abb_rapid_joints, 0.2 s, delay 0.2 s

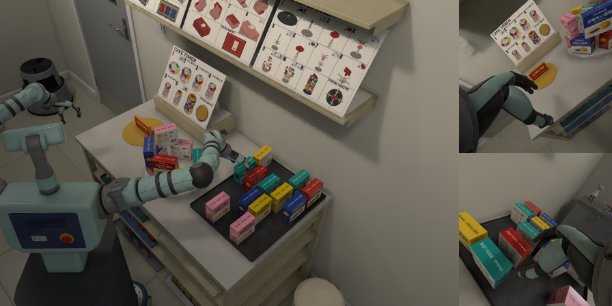R joints 83 114 -91 97 93 -94 165, 385 -684 171, 31 -18 -93, -51 -86 -1, 60, tips 13 3 105, 18 76 105, 3 76 105. L joints 100 55 -70 74 134 -75 13, 613 108 255, -14 -12 -98, -65 76 0, 61, tips 12 -3 104, 18 -76 105, 3 -76 105. Torso joints 200. Base. Camera -842 -600 1417, 72 -2 -69, -2 -100 1
T_ROB_R: MoveAbsJ [82.8,114.5,-90.8,97.5,93.4,-93.7,165.2], vmax, fine, tool0;
T_ROB_R: g_MoveTo 60.3;
T_ROB_R: Set_thumb [13.0,2.9,104.6];
T_ROB_R: Set_index [17.7,75.7,105.5];
T_ROB_R: Set_middle [3.2,76.0,105.4];
T_ROB_L: MoveAbsJ [99.5,55.2,-69.6,73.5,133.6,-74.5,13.3], vmax, fine, tool0;
T_ROB_L: g_MoveTo 60.6;
T_ROB_L: Set_thumb [12.3,-2.6,104.2];
T_ROB_L: Set_index [18.1,-75.7,104.9];
T_ROB_L: Set_middle [2.9,-75.9,105.0];
Set_torso [200.1];
Set_base [0.0,0.0,0.0];

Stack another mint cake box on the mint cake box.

T_ROB_R: MoveAbsJ [76.2,108.5,-93.9,75.6,94.3,-85.2,163.0], vmax, fine, tool0;
T_ROB_R: g_MoveTo 60.6;
T_ROB_R: Set_thumb [13.0,3.0,104.6];
T_ROB_R: Set_index [17.6,75.8,105.4];
T_ROB_R: Set_middle [3.2,75.7,105.4];
T_ROB_L: MoveAbsJ [99.5,55.2,-69.5,73.6,133.7,-74.5,13.2], vmax, fine, tool0;
T_ROB_L: g_MoveTo 60.8;
T_ROB_L: Set_thumb [12.4,-1.8,104.0];
T_ROB_L: Set_index [18.1,-76.1,104.9];
T_ROB_L: Set_middle [3.0,-76.3,105.0];
Set_base [0.1,0.0,0.0];
